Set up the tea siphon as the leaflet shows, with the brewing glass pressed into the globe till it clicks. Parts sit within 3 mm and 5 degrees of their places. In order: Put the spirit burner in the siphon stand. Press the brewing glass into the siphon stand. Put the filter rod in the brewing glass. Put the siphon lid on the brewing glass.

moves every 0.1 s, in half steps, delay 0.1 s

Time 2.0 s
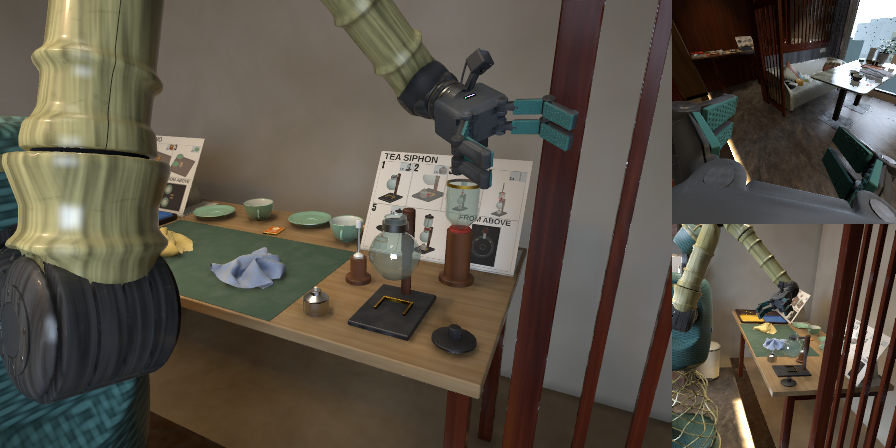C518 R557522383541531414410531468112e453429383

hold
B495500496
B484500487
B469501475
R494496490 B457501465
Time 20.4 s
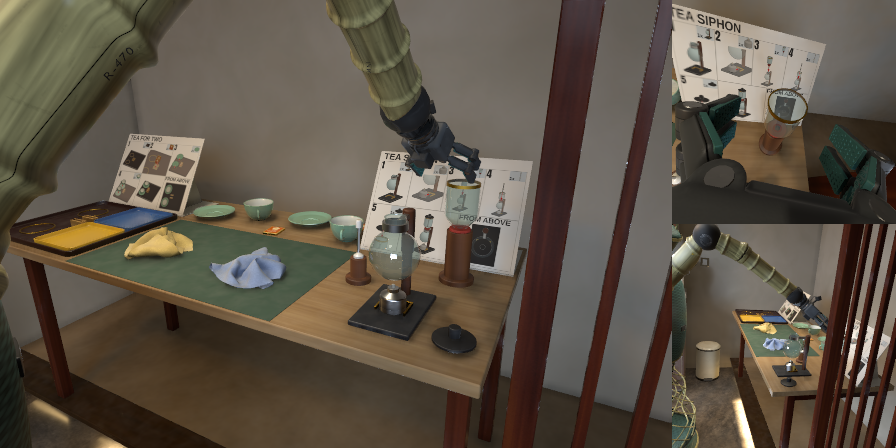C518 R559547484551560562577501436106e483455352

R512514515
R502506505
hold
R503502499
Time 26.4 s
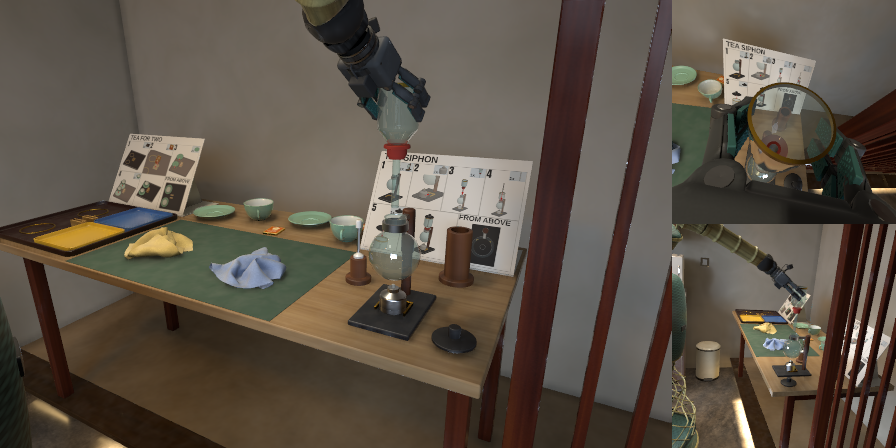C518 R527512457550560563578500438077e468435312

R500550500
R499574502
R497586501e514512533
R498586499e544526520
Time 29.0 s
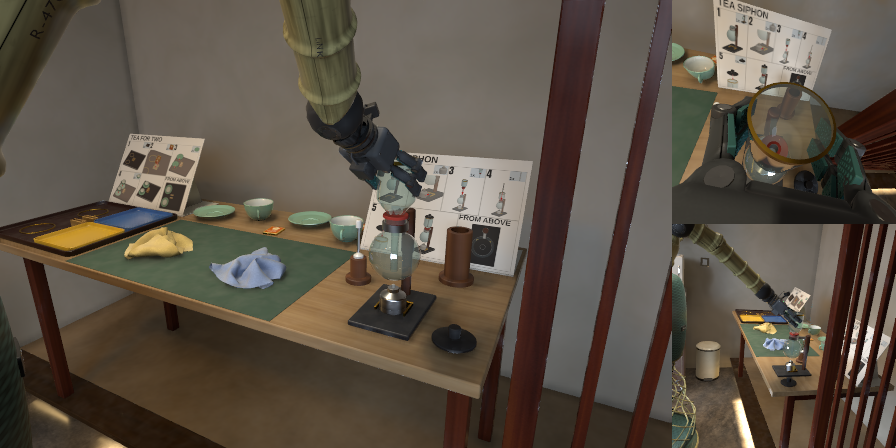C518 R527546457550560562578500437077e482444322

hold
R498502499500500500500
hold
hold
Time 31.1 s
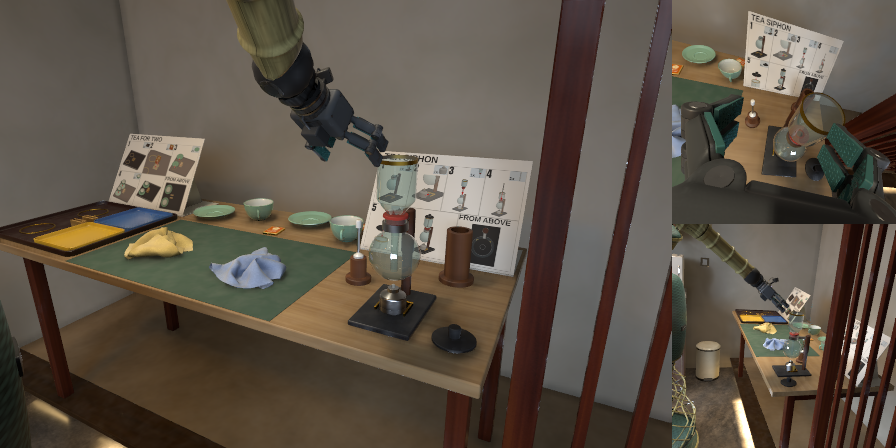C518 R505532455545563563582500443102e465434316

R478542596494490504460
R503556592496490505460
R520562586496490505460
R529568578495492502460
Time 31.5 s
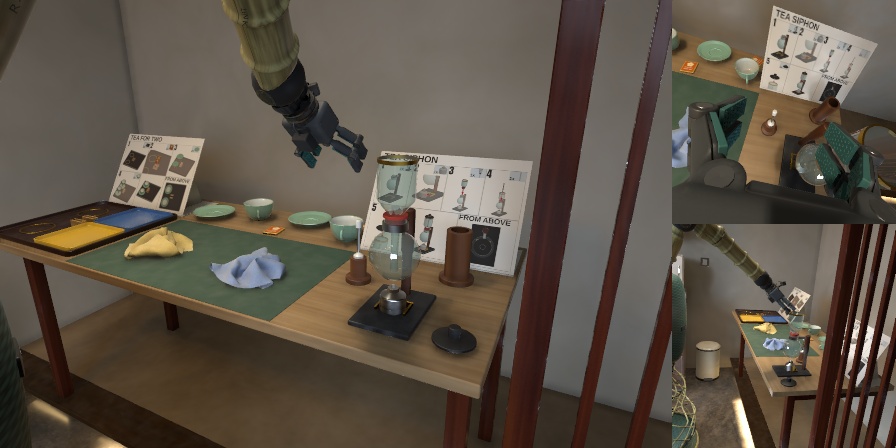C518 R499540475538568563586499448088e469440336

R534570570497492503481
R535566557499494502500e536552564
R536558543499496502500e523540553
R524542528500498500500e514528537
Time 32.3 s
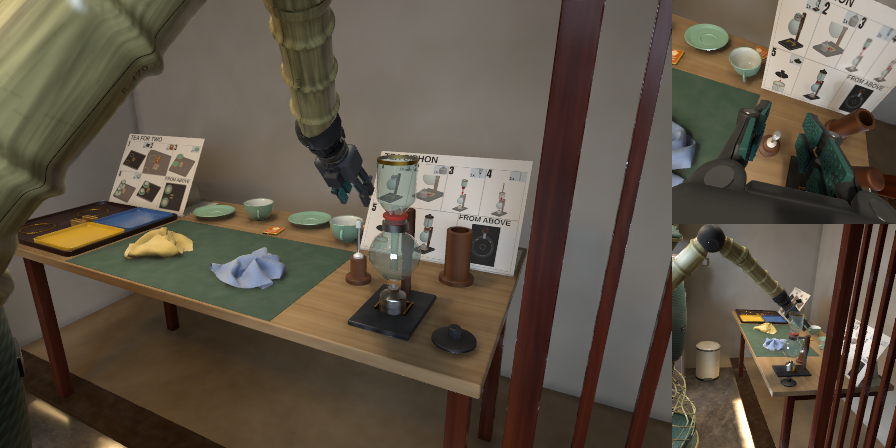C518 R510562495533571562589500454044e481457358

hold
R504520508500500500488
R507538515
R508546518
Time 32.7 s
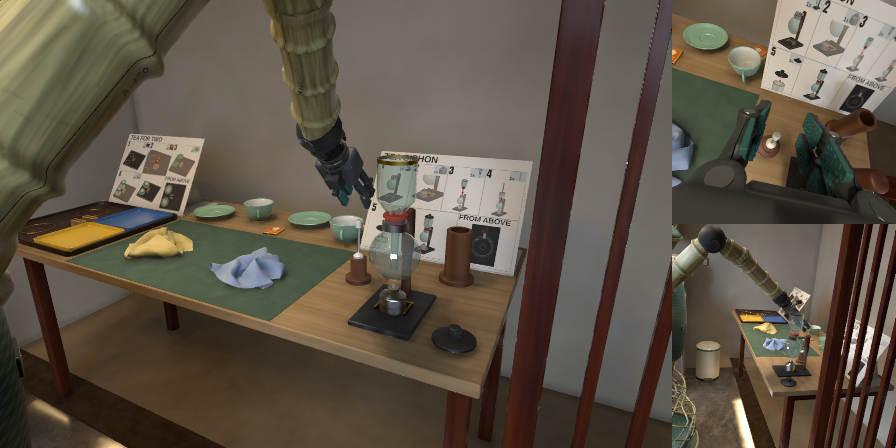C518 R510564496533571563589500454040e481457359

R508542513
R505534510
R503526510
R502516505
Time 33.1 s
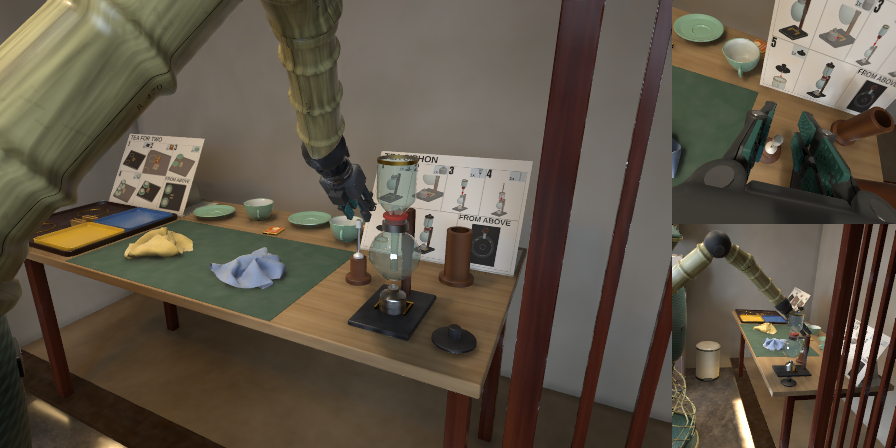C518 R512573499533571563589500454032e482462365

hold
hold
R498498499500500500468
R499500502
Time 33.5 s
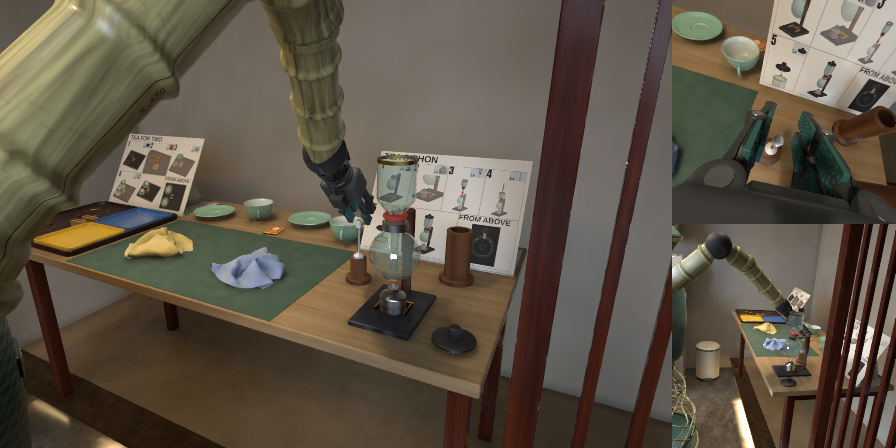C518 R512574499533571563589500454032e483463366

hold
hold
hold
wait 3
R498480499
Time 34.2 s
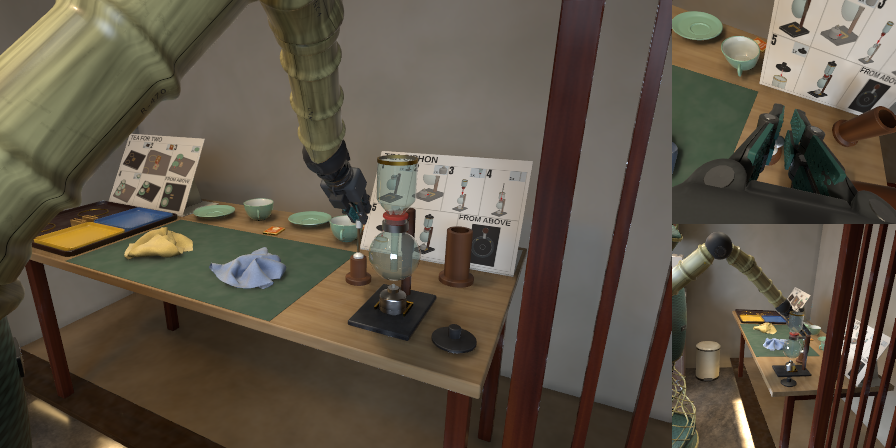C518 R512574499533571563589500454012e483463366

R498458499
R498438499
R501426498
R507414492500502500500
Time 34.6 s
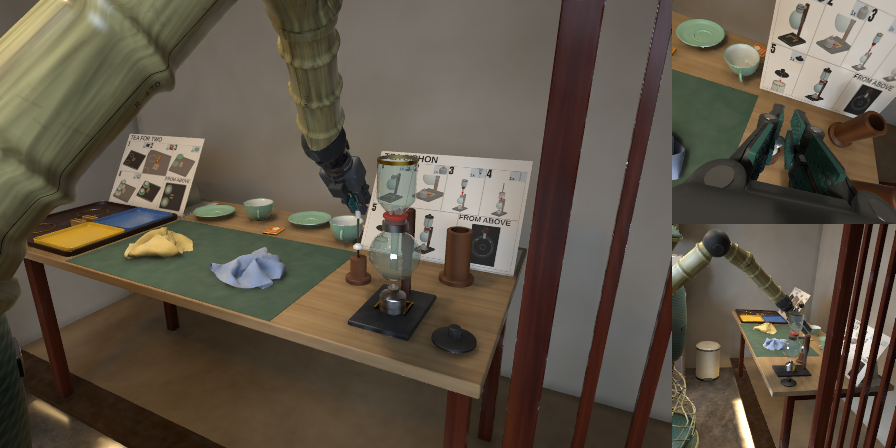C518 R512566499533571563589500454012e482461363

R510402484
R513400475500502500500e511478440
R517402470500504500500e506476441
R517400470500504500500
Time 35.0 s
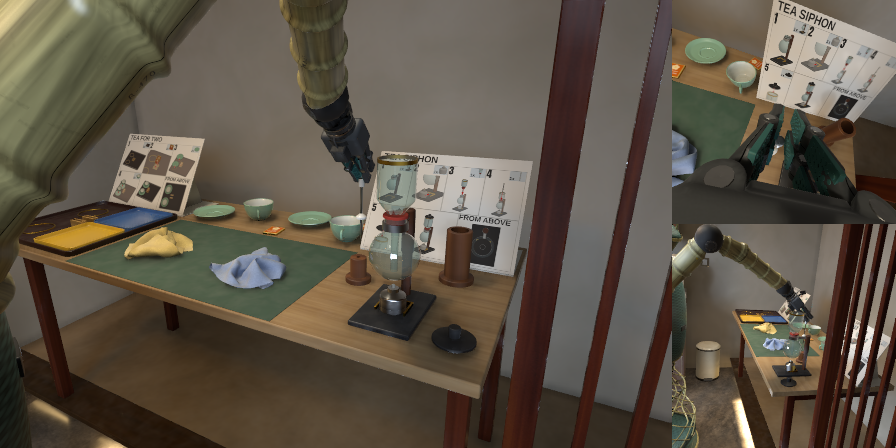C518 R514546496534571562588500453012e485456351

R515400469500504500500
R513402469500506500500
R512402468
R510400467500504500500
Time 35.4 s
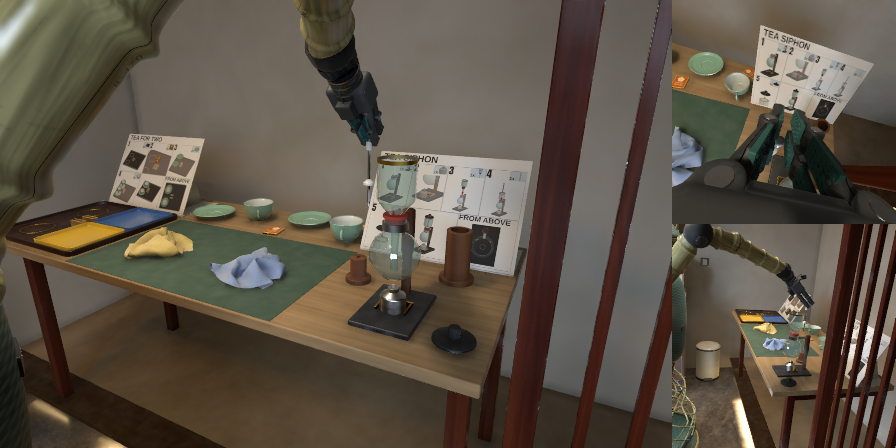C518 R518525489536571561586500449012e487452338

R512404462500504500500
R513406458500504500500
R516410450500506500500e490482450
R520422439e492484440
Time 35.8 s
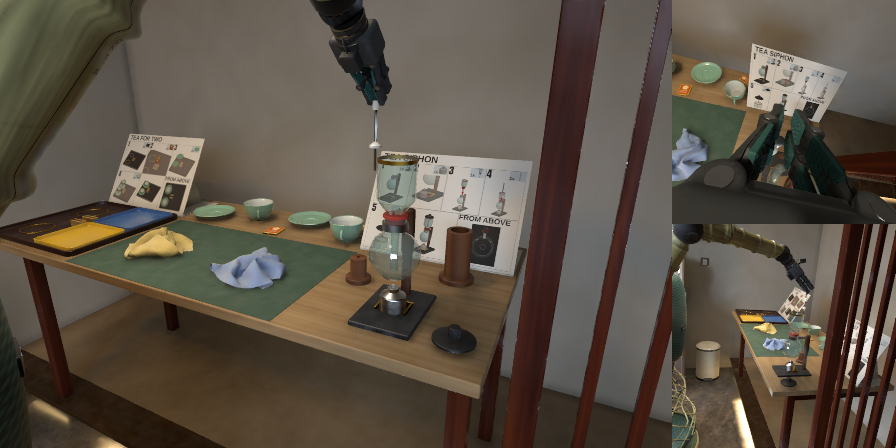C518 R520503481537571560585500447012e487449327

R521438429
R526464427500502500500
R526490433
R519504454
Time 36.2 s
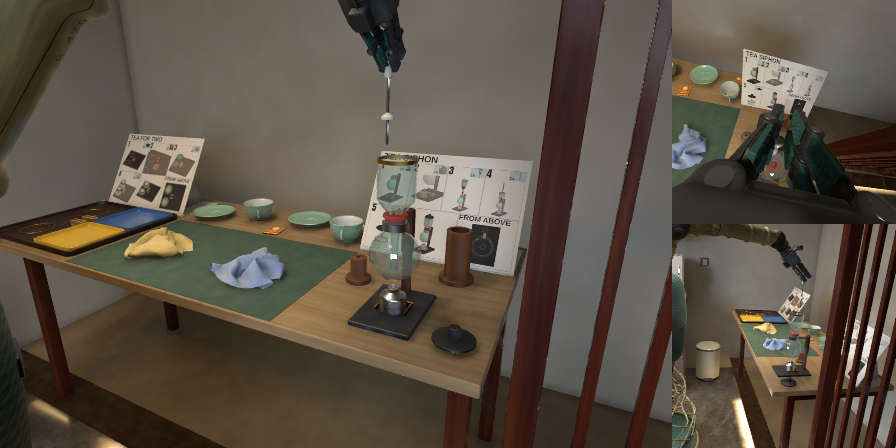C518 R525490466539571559584500445012e487447313

R510508472
R504504489
R499502497
hold
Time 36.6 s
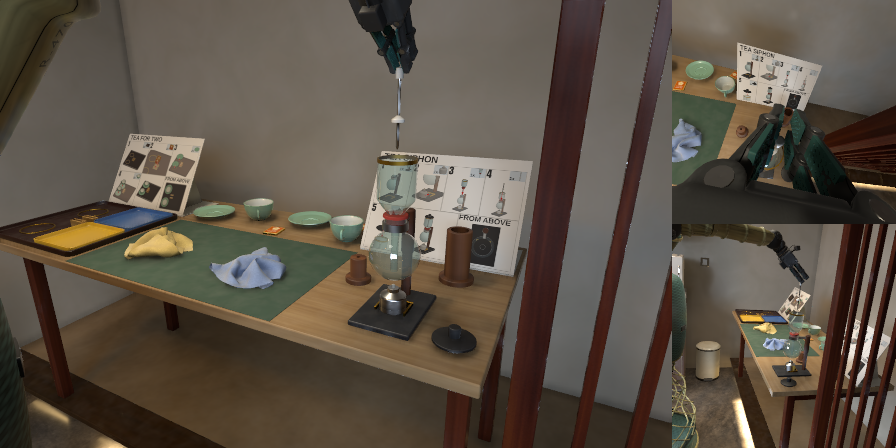C518 R528491458539571559584500445012e489448305

hold
R500520500
R501544498
R502566501
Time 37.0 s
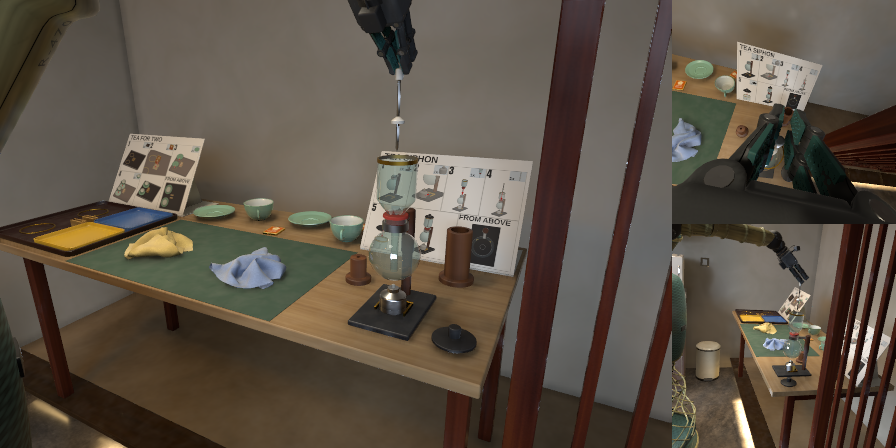C518 R528493458539571559584500445012e489448305

R500578500
R500586500
R500586500e499498515
R498572499e496496516
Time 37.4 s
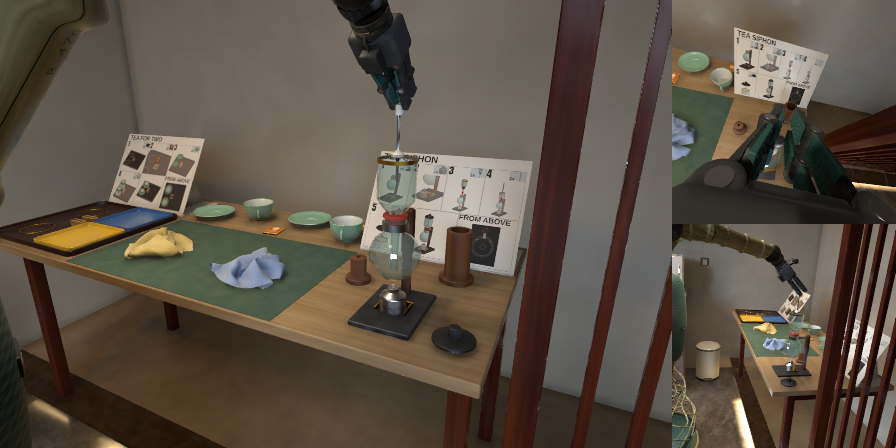C518 R528509458539571559584500445012e491450306

R496554499e500500513
R498542499e500502511
R500534500e501502509
R500530500e501502509
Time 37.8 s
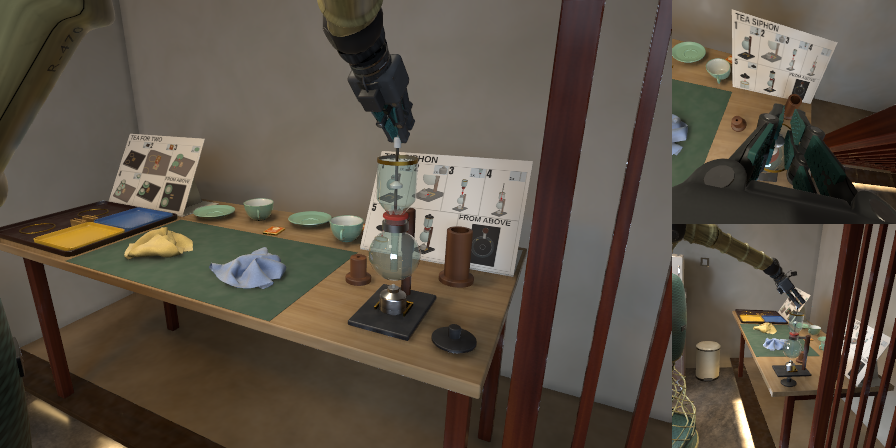C518 R528522458539571559583500445012e491449310

R498532499e500500511
R498534499e500500511
R500532500e500502511
R500526500e500502511
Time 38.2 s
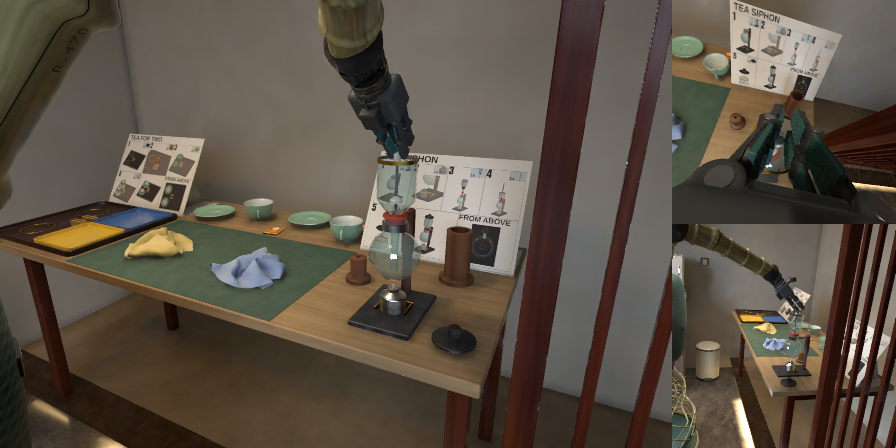C518 R528530458539571559583500445012e491449312

R498518499e500500506
R498508499e501500504
Re501502503
R500500500
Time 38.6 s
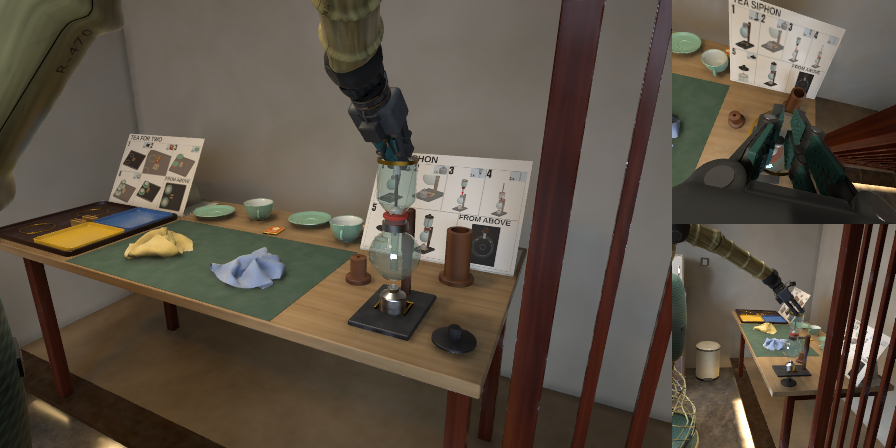C518 R528534458539571559583500445012e491450313

hold
R500500500500500500510
R499500502500500500506
hold
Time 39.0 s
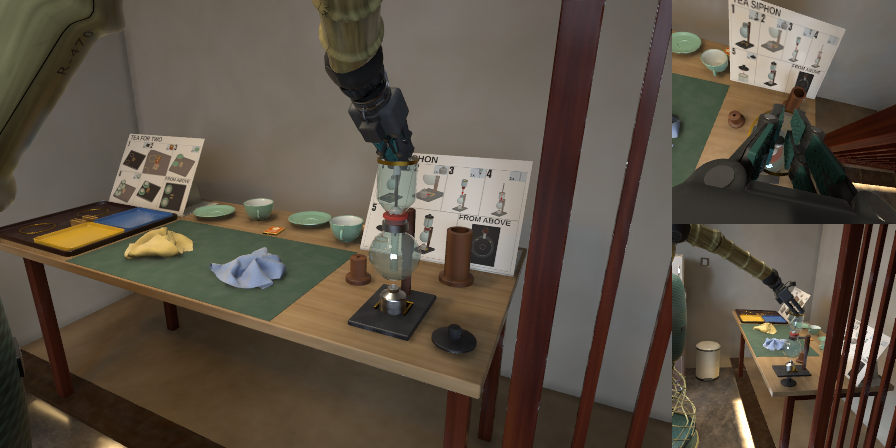C518 R528534458539571559583500445012e491450313

R498500499
hold
hold
hold
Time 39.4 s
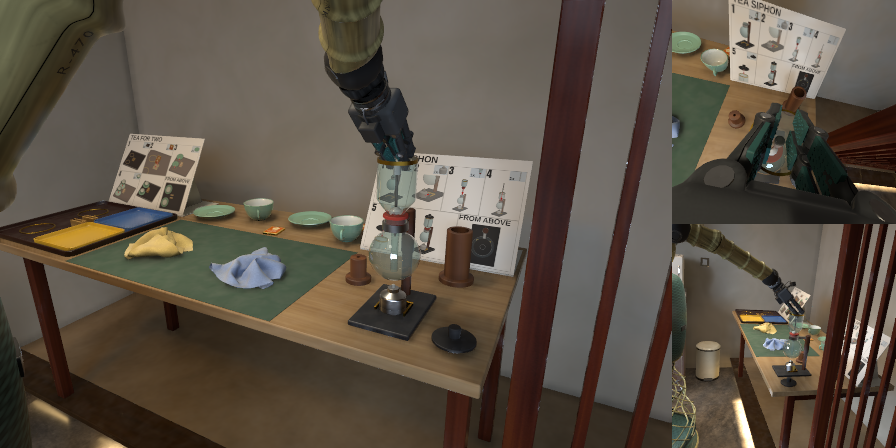C518 R528534458539571559583500445019e491450313

R499476502
R500454500
R502448490500502500500
R504456476500502500540
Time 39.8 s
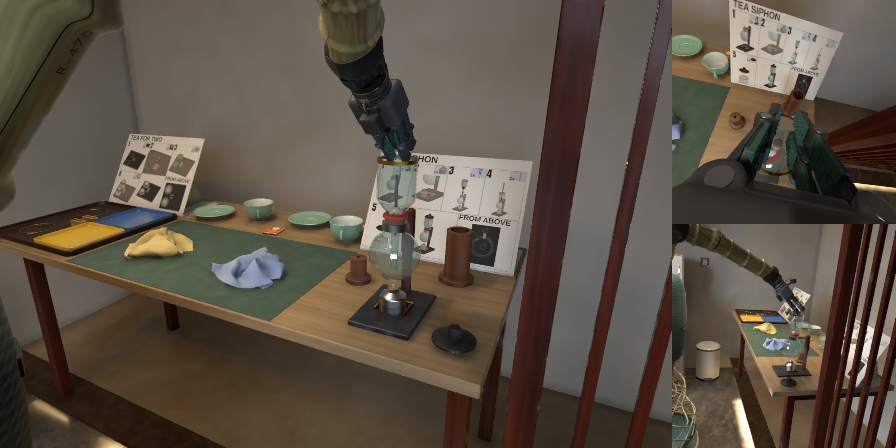C518 R528529458539571559583500445019e491450311

R512466449501504498540
R521478425501506498540
R526504410501510498529
R528534410500510500500
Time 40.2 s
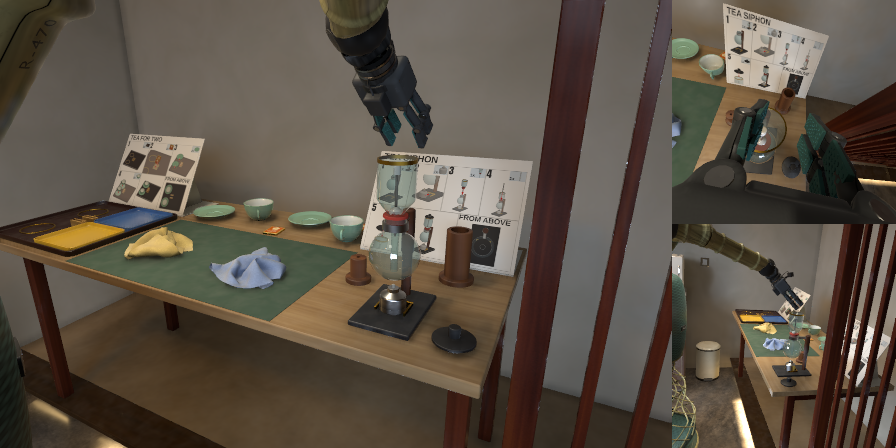C518 R531522448541570558582500442060e490449300

R528562423500510500500
R526580435500510500500
R522592451500510500500
R519598464501512498500
